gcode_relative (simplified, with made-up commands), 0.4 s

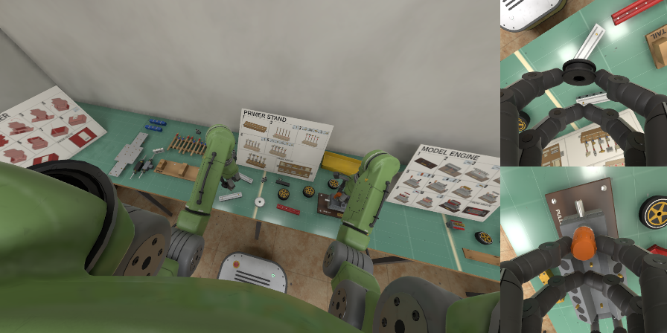R 477 -287 130, -1 0 -100, 98 -20 -1, 16, tips 18 -16 147, 18 17 147, -18 6 143, -18 -6 143. L 401 189 191, 0 1 -100, 51 86 1, 26, tips 18 16 147, 18 -26 146, -18 -6 144, -18 7 144. Base. Camera 98 18 848, 50 13 -85, 26 -97 0

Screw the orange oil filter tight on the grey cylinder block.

T1 G91 G1 X-7.4 Y3.9 Z0.0 A0.1 B-0.1 C-27.8 S1.2
T1 M100 (thumb) 0.9 -2.2 1.3
T1 M100 (index) 0.0 2.2 0.7
T1 M100 (middle) 0.0 2.2 0.8
T1 M100 (ring) 0.0 -2.2 1.3
T2 G91 G1 X0.0 Y0.0 Z0.0 A0.0 B0.0 C0.0 S11.0
